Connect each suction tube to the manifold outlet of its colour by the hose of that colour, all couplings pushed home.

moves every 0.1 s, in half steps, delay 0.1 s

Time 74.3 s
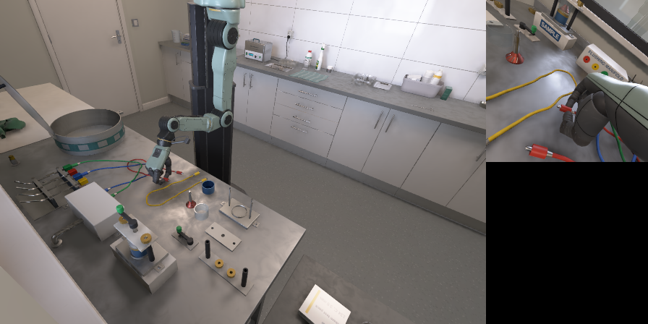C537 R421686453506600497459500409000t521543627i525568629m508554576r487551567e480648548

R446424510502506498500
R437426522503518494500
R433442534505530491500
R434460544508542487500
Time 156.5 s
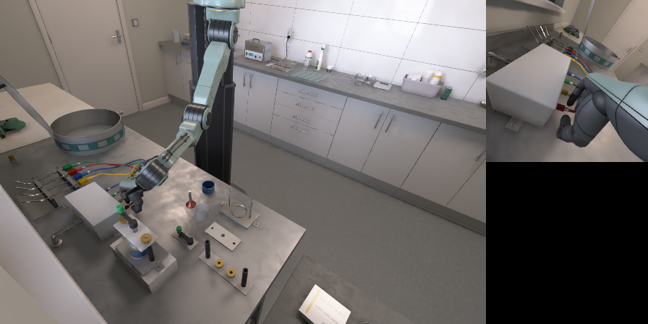C537 R404679407485599492428495569012t522534629i523579630m508552590r487548579e460614475

hold
hold
R502494502
R504488502
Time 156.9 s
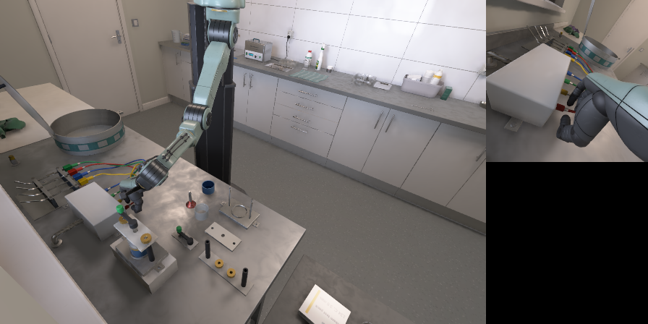C537 R404679407485599492428495569012t522534629i523579630m508552590r487548579e460615476

R506480503
R505474505
R507468509496500503500
R512464514489500507500
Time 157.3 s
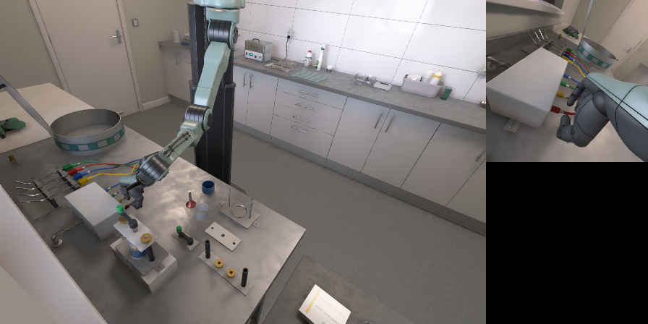C537 R405673408484598490428495569012t522534629i523579630m508552590r487548579e462618479

R514460516485500508500
R516458518483500510500
R517454522480500512500
R517450524478500513500
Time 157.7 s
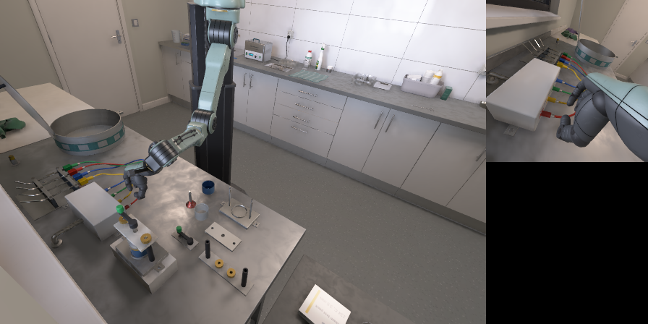C537 R408664411479595479428499569012t522534629i523579630m508552590r487548579e465625486

R519446527474498515500
R521442529474498515500
R526434533472500517500
R530426538470500516500
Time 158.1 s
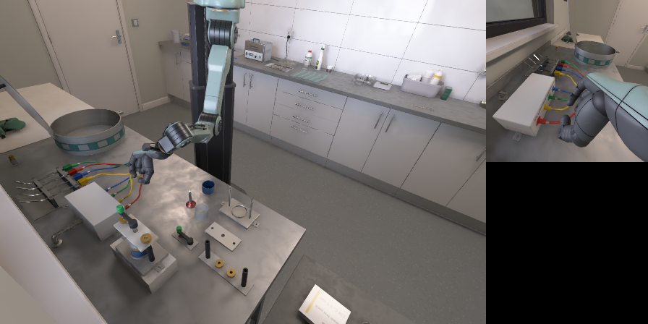C537 R413649417468585458426506568012t522534629i523579630m508552590r487548579e471636501

R530430538472500513500
R526436535479502509500
R517456524485504506500
R507482509
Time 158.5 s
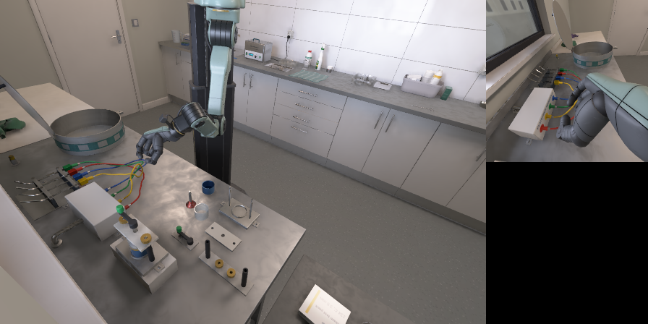C537 R417636424462574445426512567012t522534629i523579630m508552590r487548579e474639508

hold
R500502498
hold
hold
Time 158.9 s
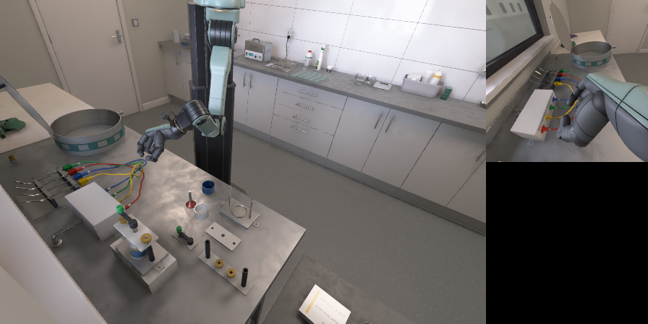C537 R418635424461574444427512567012t522534629i523579630m508552590r487548579e475640508

hold
hold
hold
hold
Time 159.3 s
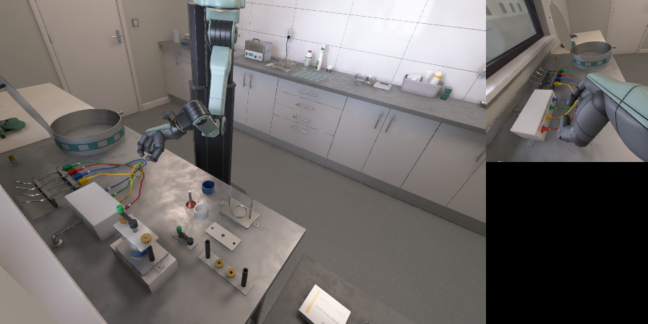C537 R418635424461574444427512567012t522534629i523579630m508552590r487548579e475640508

hold
hold
hold
hold
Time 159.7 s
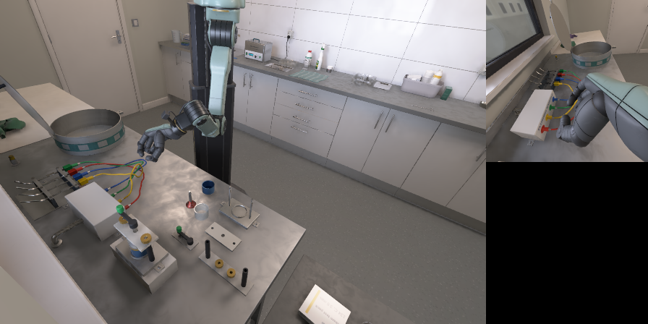C537 R418635424461574444427512567012t522534629i523579630m508552590r487548579e475640508

done
